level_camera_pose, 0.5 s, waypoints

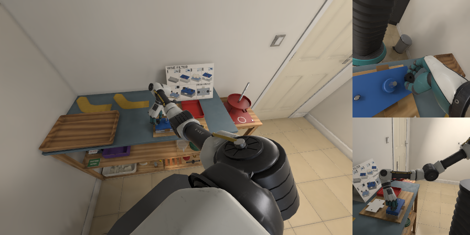R -130 645 507, 0 100 0, -62 0 -79, 24, tips 16 27 124, 24 66 125, 7 66 125, -10 43 56, -22 42 51. Base. Head -41 50. Camera 1539, 0 77 64, 100 0 0
R467661377500600500438500421024t500500500i500500500m500500500r500500500l500500500 B500500500 E500500

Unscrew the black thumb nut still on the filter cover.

R467661377500600500415500448031t500495500i500504500m500504500l501499501
